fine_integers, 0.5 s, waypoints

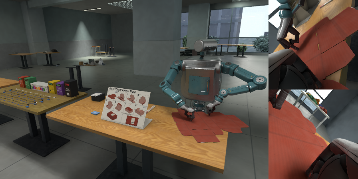R 563 32 766, 5 20 -98, 25 94 21, 0, tips 21 45 80, 17 47 124, 6 44 75. L 385 152 765, 4 -4 -100, -75 66 -6, 0, tips 21 -43 81, 18 -43 123, 6 -43 74. Base. Camera 1945 303 1451, -82 -49 -29, -50 87 -3
56319,3227,76561,4020,30700,3282,0,2142,4464,8041,1739,4684,12390,618,4357,7460,38464,15213,76471,-12884,28391,-822,0,2113,-4318,8052,1802,-4305,12275,608,-4323,7427,0,0,0

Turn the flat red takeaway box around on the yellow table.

55179,3126,76352,4025,30732,3247,0,2176,4523,8045,1732,4652,12376,620,4360,7503,42906,20844,76288,-14371,27659,-760,0,2124,-4415,8002,1696,-4840,12389,606,-4312,7486,0,-10,0
